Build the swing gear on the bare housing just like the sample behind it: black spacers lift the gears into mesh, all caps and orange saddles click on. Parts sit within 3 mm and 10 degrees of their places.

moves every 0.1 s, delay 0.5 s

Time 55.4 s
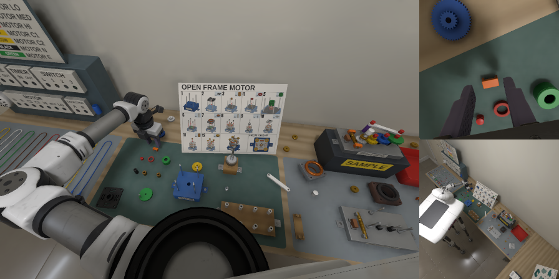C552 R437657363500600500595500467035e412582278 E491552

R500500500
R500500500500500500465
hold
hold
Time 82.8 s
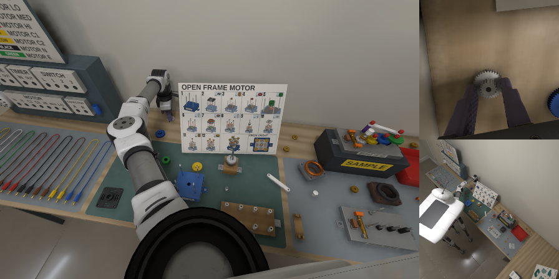C552 R447663411500600500511500401029e447589322 E491552

hold
hold
hold
hold
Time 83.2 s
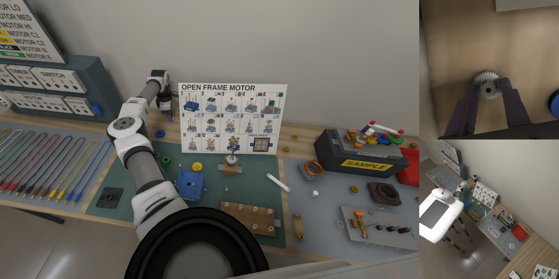C552 R447663410500600500511500401029e446589321 E491552

R500487500
R500471500
R500453501501500501500
R500444500
R500436500500500500500
R500432499
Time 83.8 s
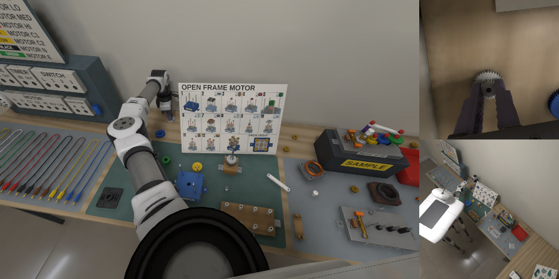C552 R447663410500600500511500401015e447589321 E491552

R501430499
R502431498
R508434494
R516437488500501500500
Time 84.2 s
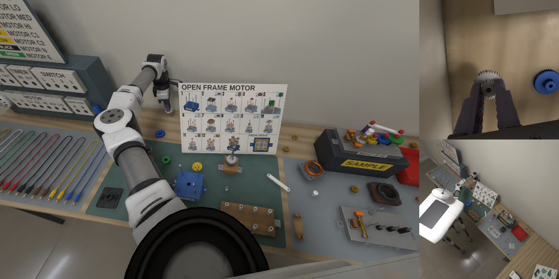C552 R447644411499600501511501401015e443581320 E491552

R526442481
R534449475499501500500
R544465469499501500500e489485487
R552481464499502500500
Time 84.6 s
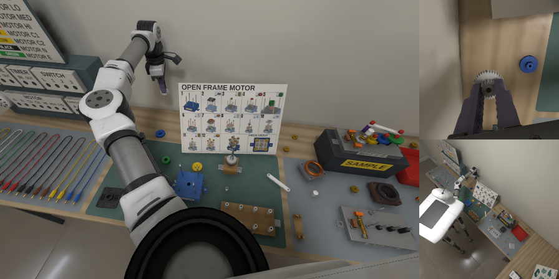C552 R447616410500600500511500401015e443567320 E491552

R555495461
R556501460499502499500
R556508460499502499500
R557514460499503499500
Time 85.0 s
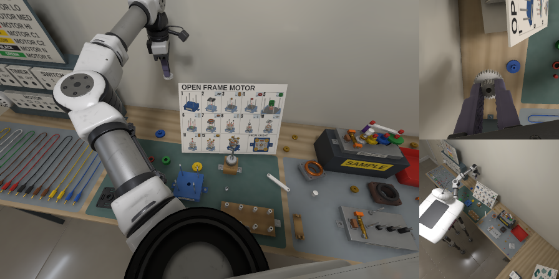C552 R459594402500600501510501401015e441555316 E491552

R556518461
R556519461500502500500
R556519461499502500500
R556519461499503499500
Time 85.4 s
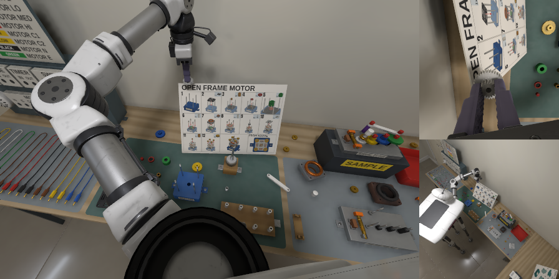C552 R481591387500600501507501400015e437553311 E491552

R556519462499503499500
R556519461500503499500
R555519461500503500500
R554518461500503500500
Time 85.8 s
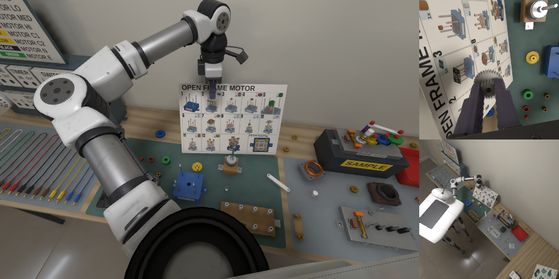C552 R503598371499600501504501400015e437554312 E491552

R555518462500503499500
R555518462499503499500e539507523
R555518462499503499500
R555518461
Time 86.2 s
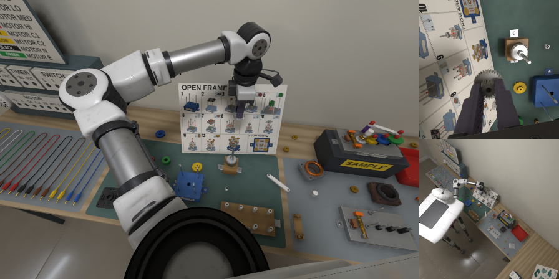C552 R526605356500600500500500400015e443555317 E491552

R555518461500502500500
R555517461500503500500
R555517462500503500500
R555518462500503499500
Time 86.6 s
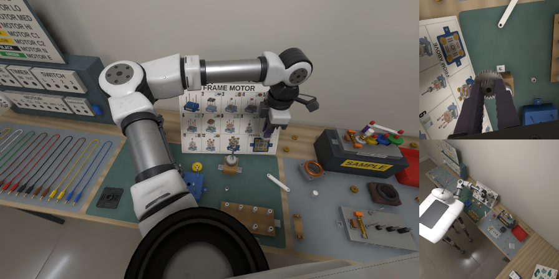C552 R548613341500600500496500400015e457556326 E491552

R555518462500503499500
R554518462
R555517461500502499500
R555517461500502499500
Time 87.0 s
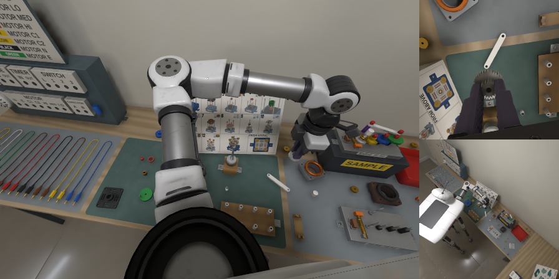C552 R570620325499600500493500400015e478557334 E491552

R555517461500502500500e564515486
R554517462500502500500
R553517463500502499500
R550516466
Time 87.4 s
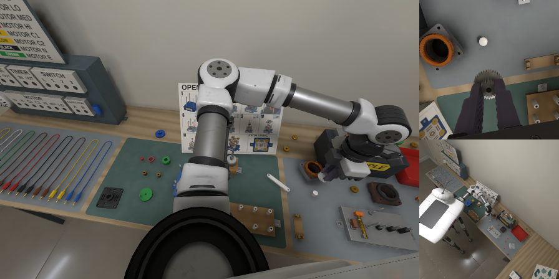C552 R593627310499600500489500401015e504560336 E491552

R541513472500501499500
R530510480
R518506488
R509502494
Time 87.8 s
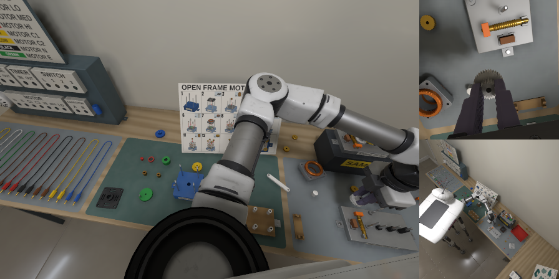C552 R615634295499600500486500401015e530565331 E491552

R504500498
R501500500
hold
hold
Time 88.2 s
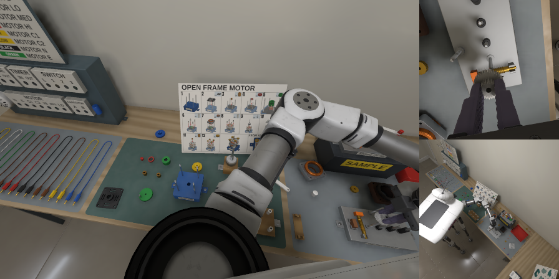C552 R630639284500600500485500401015e548569322 E491552

hold
R499508500
R499515500
R499516500
R500512500
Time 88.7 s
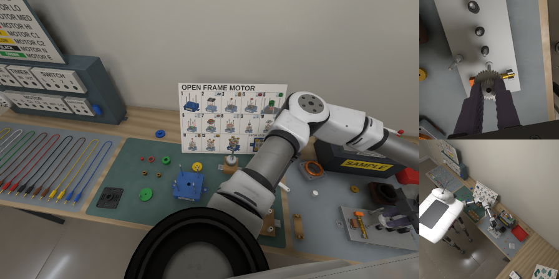C552 R632640283500600500485500401015e550570321 E491552

R500514500
R500518500
R500523500
R500524500
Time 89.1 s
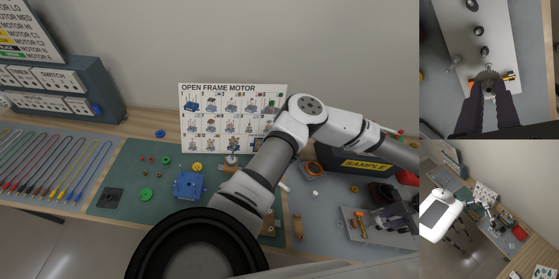C552 R631643283500600500485500401015e550571321 E491552

R500521500
R500515500
hold
R501502500
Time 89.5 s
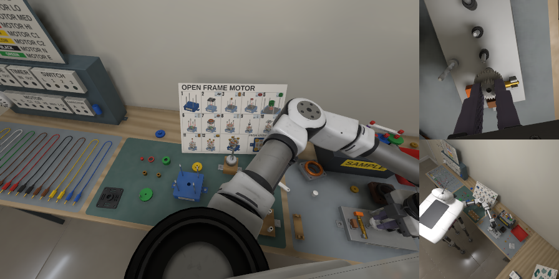C552 R631650283500600500485500401015e550574320 E491552

hold
hold
R500500500500500500510
R500500500500500500507
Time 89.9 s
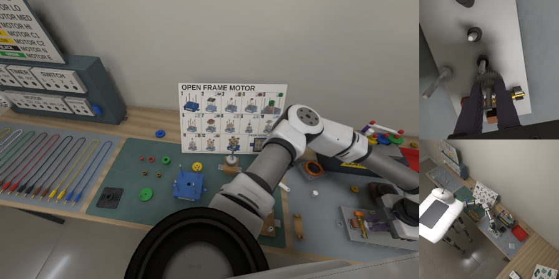C552 R631657283500600500485500401015e551578320 E491552

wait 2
R500498500
R500488500
R497476501
R486466506500501500500
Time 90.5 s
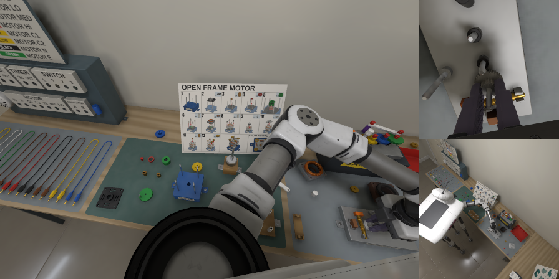C552 R631657283500600500485500401022e551579320 E491552

R471465513500502500500
R456472519500502500500
R445482523500503500500
R440488525500503501500
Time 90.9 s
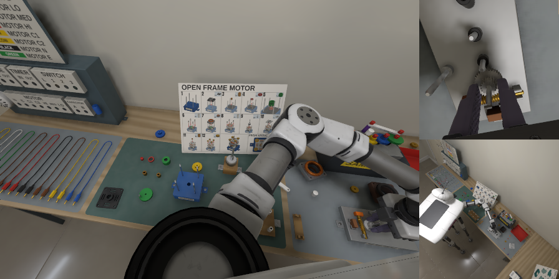C552 R631654283500600500485500401022e551578320 E491552

R439489526500504501503
R439489525500504501500
R439488525500504501500
R439488525500505501500
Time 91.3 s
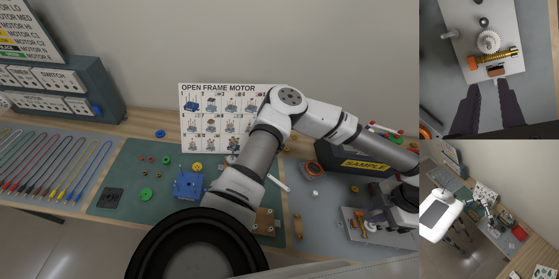C552 R618642289501600501483501401022e541570327 E491552

R439489526500505501500e430494503
R439489525499505501500
R440489525499505501503
R440489525500505500500
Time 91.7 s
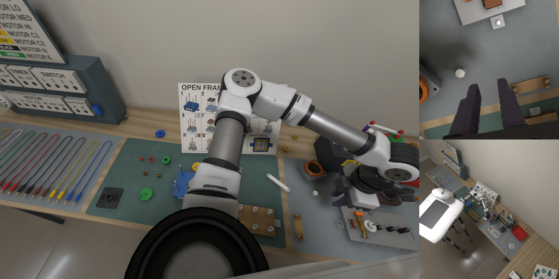C552 R594637298501600501478501403022e516565335 E491552

R440488525500505500500
R439488525500505501500
R440488525500505501500
R440489525500505501500
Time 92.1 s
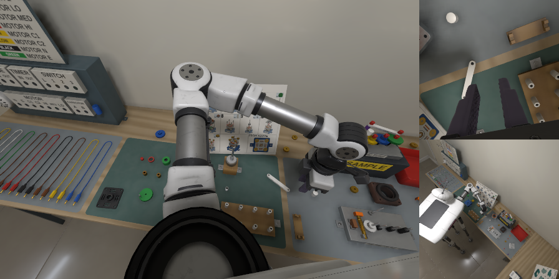C552 R570633308500600500471500404028e488562337 E491552

R440489525500505501500
R440490525500505501500
R440495525500504500500
R445511523500503500500
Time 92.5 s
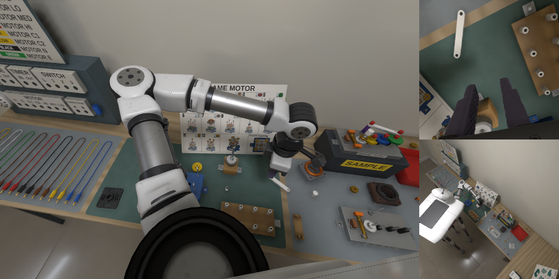C552 R545628318500600500464500407028e459559328 E491552

R449528521500503501500
R455541519500503501500
R459546518
R463547516500502500500
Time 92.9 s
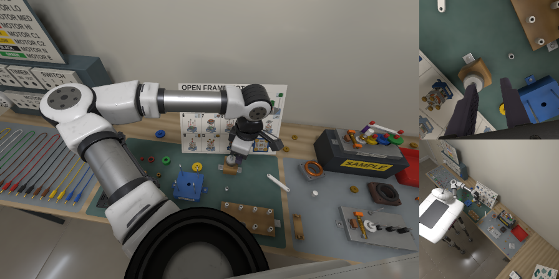C552 R521624328500600500458500409028e435559312 E491552

R466545515e489524483
R472536512501501500500e492520486
R480526509501501501500
R488515505
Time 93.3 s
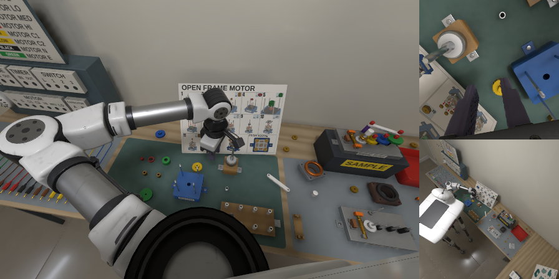C552 R501635336500600500454500411028e421566297 E491552

R494508503
R498503501
R500501500
hold
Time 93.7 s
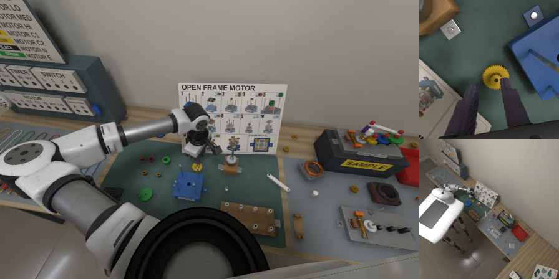C552 R488651341500600500452500412028e417575289 E491552

hold
R499510496
R498520493
R498523494500500499500
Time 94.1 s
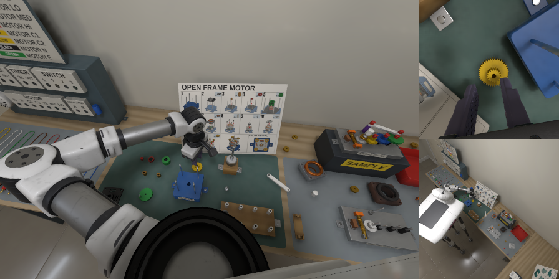C552 R486655342500600500452500412028e416576288 E491552

R499517498
R500510500
hold
hold
R500500500500500500472
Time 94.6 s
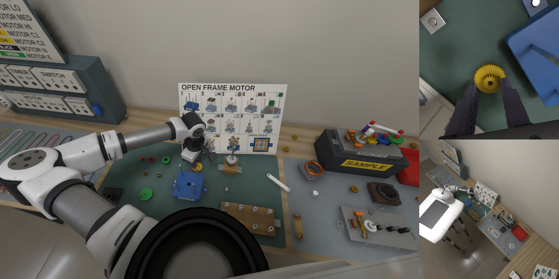C552 R485660340500600500452500412028e416578287 E491552

hold
hold
hold
hold
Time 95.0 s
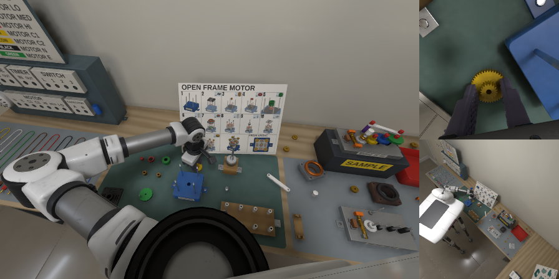C552 R485663340500600500452500412028e416581287 E491552

hold
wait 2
R500487500
R500472500
R505457498e498480499
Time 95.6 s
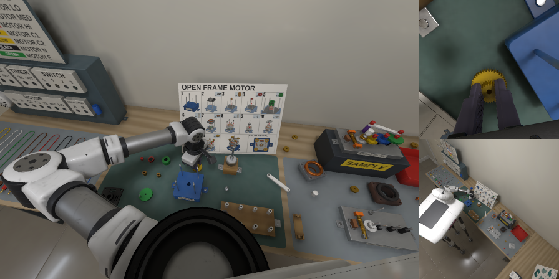C552 R485663340500600500452500412016e416581287 E491552

R512450495
R529452489500499500500
R544460483499498500500
R554468478499497500500
R557473477499497500500
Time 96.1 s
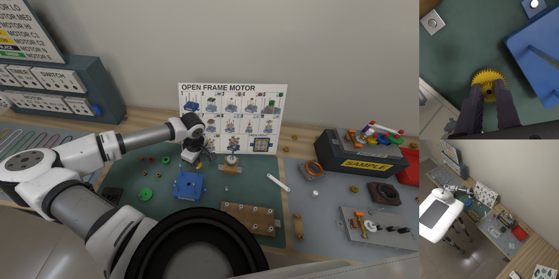C552 R485656340500600500452500412016e415578287 E491552

R560483476500497500500
R562493476500496500500
R563500476500496500500e550501550
R563502476500496499500
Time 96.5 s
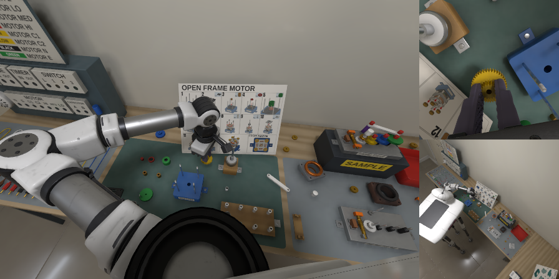C552 R498638335500600500454500411016e418570291 E491552

R563502476500495499500
R563501476500495499500
R563501475500495500500
R563501475500495500500
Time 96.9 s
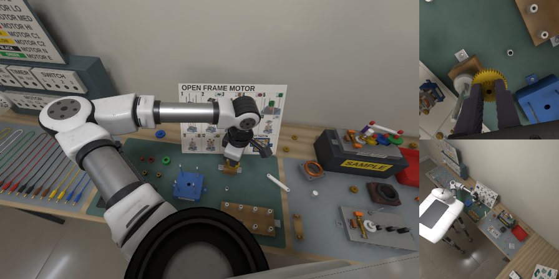C552 R523633326499600500458500409016e432565309 E491552

R563502476500495499500
R563502476500495499500
R563502475499495499500e571508508
R563501475499495499500
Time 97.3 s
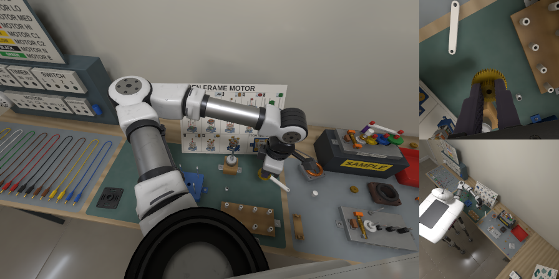C552 R548633316500600500464500407016e456565328 E491552

R563501476500495499500
R562501476501495500500
R563501475500496500500
R563501476500496499500
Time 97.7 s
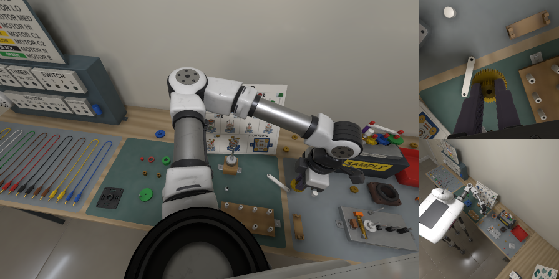C552 R574634307499600500471500404016e486565337 E491552

R563501476500496499500
R563501476500496499500
R561503477500497499500
R557506479500498499500
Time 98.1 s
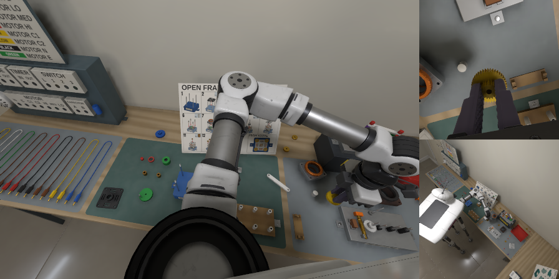C552 R599634297499600500478500402016e515567336 E491552

R540514486500499499500
R522520493
R507519500
R502511501
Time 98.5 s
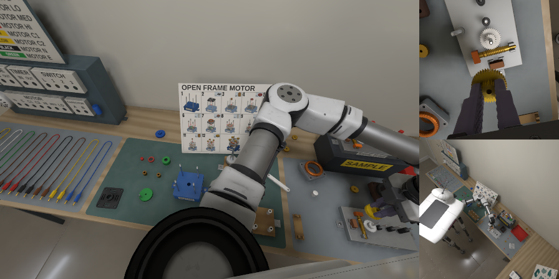C552 R625635287499600500483500401016e541568326 E491552

R500504501
hold
hold
hold
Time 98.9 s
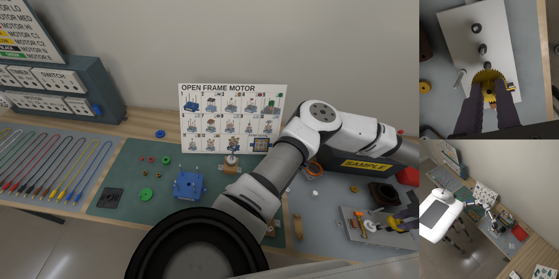C552 R639641282499600500485500401016e556572316 E491552

R500509500
R501517500
R501518501
R500512501500499500500
R500513501
